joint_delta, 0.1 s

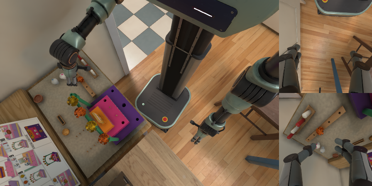R joints -21 15 112 -4 -83 -33, 344 -365 933, 17 -29 -94, 78 62 -5, 48, tips 0 -33 146, 12 32 146, -12 32 147. L joints -7 6 28 -2 -24 2, 144 334 624, -3 12 -99, -100 1 4, 126, tips 0 75 145, 12 -74 147, -12 -74 147. Torso joints 930. Base. Camera 367 114 1592, -20 -23 -95, -59 80 -7

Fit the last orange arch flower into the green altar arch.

R542475447456450615501t500500500i500500500m500500500 B500500500
